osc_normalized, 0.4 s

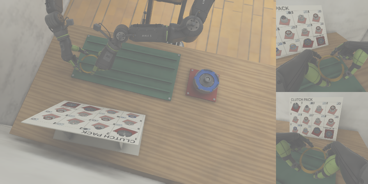R 540 -313 64, 2 58 -81, 100 0 2, 57, tips 14 -3 125, 14 96 126, 6 44 68, -10 41 61, -22 40 55. L 540 -246 66, 1 -57 -82, -100 1 -2, 58, tips 15 3 125, 15 -96 125, 6 -43 68, -10 -41 61, -21 -40 55. Base. Camera 873 87 881, -29 -11 -95, -25 97 -3

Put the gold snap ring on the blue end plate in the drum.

[-0.018, 0.261, 0.193, 0.000, 0.000, 0.000, 0.11, 0.000, 0.000, 0.000, 0.000, 0.000, 0.000, 0.000, 0.000, 0.000, 0.000, 0.000, 0.000, 0.000, 0.000, 0.000, -0.020, 0.257, 0.190, 0.000, 0.000, 0.000, 0.11, 0.000, 0.000, 0.000, 0.000, 0.000, 0.000, 0.000, 0.000, 0.000, 0.000, 0.000, 0.000, 0.000, 0.000, 0.000, 0.000, 0.000, 0.000]
